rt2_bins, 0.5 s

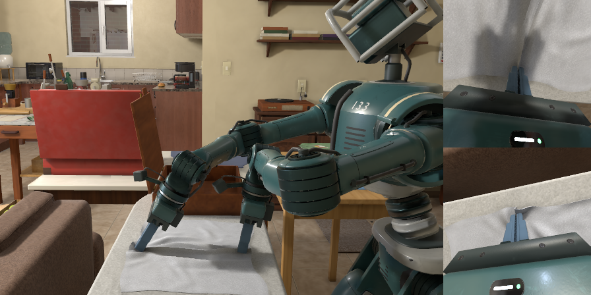R 606 77 897, 52 2 -86, 2 -100 -1, 2. L 377 90 896, 20 -2 -98, -11 -99 0, 2. Base. Camera 473 1040 1319, -5 -98 -20, -100 4 1

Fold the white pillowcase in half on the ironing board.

0 127 145 208 159 128 141 252 129 145 208 114 131 130 254 128 128 128
